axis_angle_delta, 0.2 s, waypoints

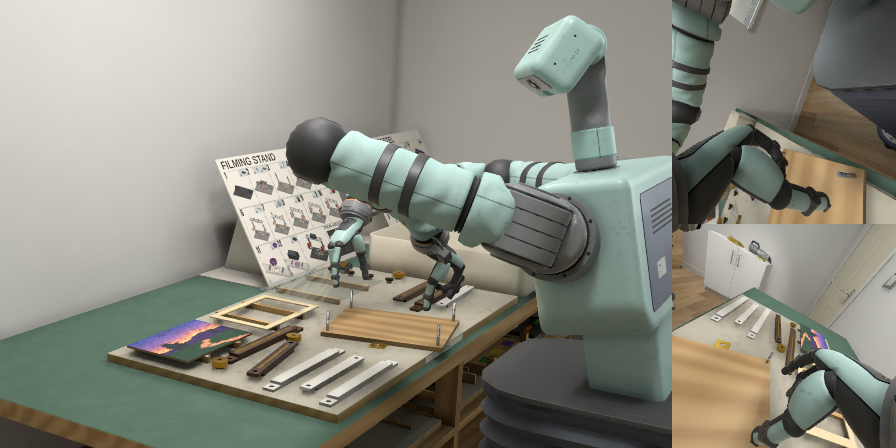R 531 -66 97, -25 6 -97, 26 96 -1, 44, tips 12 -2 104, 18 81 105, 5 29 78. L 341 -49 96, 24 -5 -97, 32 95 4, 44, tips 28 3 104, 16 -26 74, 4 -80 105. Base. Camera -310 1445 560, 49 -85 -20, -86 -51 4

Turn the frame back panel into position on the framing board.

right position: 1.3 2.0 -0.5; rotation: 0.00 -0.03 1.00 13.5; gripper: 4.5; thumb: 0.0 0.0 0.0; index: 0.0 0.0 0.0; middle: 0.0 0.0 0.1
left position: -1.6 -2.0 -0.4; rotation: -0.03 0.01 1.00 13.5; gripper: 4.4; thumb: 0.0 0.0 0.0; index: 0.0 0.0 0.0; middle: 0.0 0.0 0.0
base: 0.0 0.0 0.0
